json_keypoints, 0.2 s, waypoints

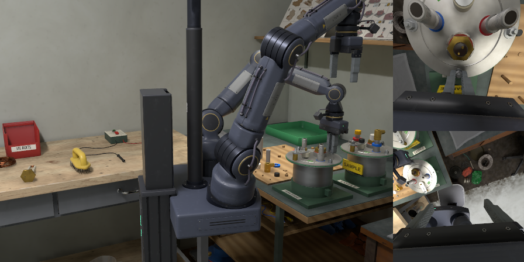R 413 -162 495, 0 0 -100, 0 -100 0, 110. L 542 99 174, 0 0 -100, -22 97 0, 12. Base. Camera -293 -1360 655, 19 95 -25, 98 -20 -1
{"right": {"points": [413.3, -161.6, 615.3, 413.1, -96.6, 495.3, 413.0, -226.6, 495.4]}, "left": {"points": [542.3, 99.1, 294.0, 538.8, 114.5, 174.0, 546.0, 83.2, 174.0]}, "base": [0.0, 0.0, 0.000]}

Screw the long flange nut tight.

{"right": {"points": [412.9, -161.8, 615.3, 412.8, -96.8, 495.3, 412.8, -226.8, 495.4]}, "left": {"points": [541.9, 98.0, 294.2, 539.0, 107.3, 174.2, 543.6, 87.7, 174.3]}}
